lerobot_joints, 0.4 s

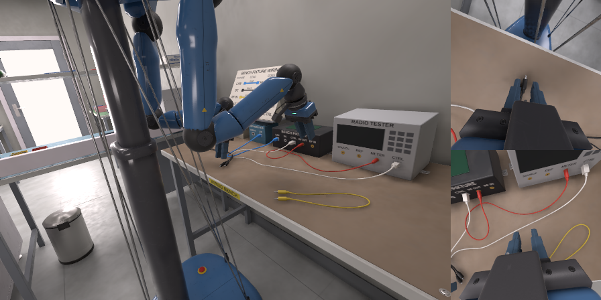R joints 14 -15 135 5 -96 -12, 399 -275 164, 41 -1 -91, 0 -100 0, 24. L joints -33 -15 115 13 -111 -131, 239 56 51, -28 -7 -96, -22 98 -1, 24. Torso joints 801. Base. Camera -255 -742 403, 52 79 -33, 81 -58 -11
{"right_j1.pos": 14.3, "right_j2.pos": -15.4, "right_j3.pos": 134.5, "right_j4.pos": 5.5, "right_j5.pos": -95.8, "right_j6.pos": -12.4, "right_grip.pos": 25, "left_j1.pos": -33.2, "left_j2.pos": -14.6, "left_j3.pos": 114.9, "left_j4.pos": 13.0, "left_j5.pos": -111.2, "left_j6.pos": -130.7, "left_grip.pos": 26, "t1.pos": 800.9, "forward.pos": 0.0, "left.pos": 0.0, "turn_left.pos": 0.0}

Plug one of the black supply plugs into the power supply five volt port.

{"right_j1.pos": 14.3, "right_j2.pos": -15.3, "right_j3.pos": 134.4, "right_j4.pos": 5.5, "right_j5.pos": -95.8, "right_j6.pos": -12.5, "right_grip.pos": 25, "left_j1.pos": -35.3, "left_j2.pos": -16.3, "left_j3.pos": 110.7, "left_j4.pos": 13.1, "left_j5.pos": -105.7, "left_j6.pos": -129.0, "left_grip.pos": 26, "t1.pos": 801.0, "forward.pos": -0.1, "left.pos": 0.0, "turn_left.pos": 0.0}
